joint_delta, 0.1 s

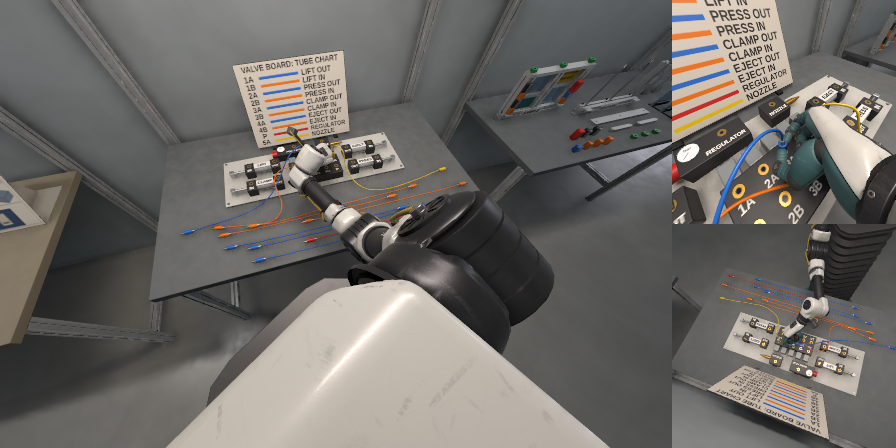R joints 21 15 65 -27 -57 108, 570 -455 55, 55 0 -83, 2 -100 1, 2, tips 19 34 106, 19 58 108, 6 45 62, -10 43 56, -22 42 51. Torso joints 429. Base. Head -45 60. Camera 36 -49 695, 35 -35 -87, -71 -71 0

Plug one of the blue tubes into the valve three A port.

R504495465492522513498t501522487i504479486m500500500r500500500l500500500 B500500500
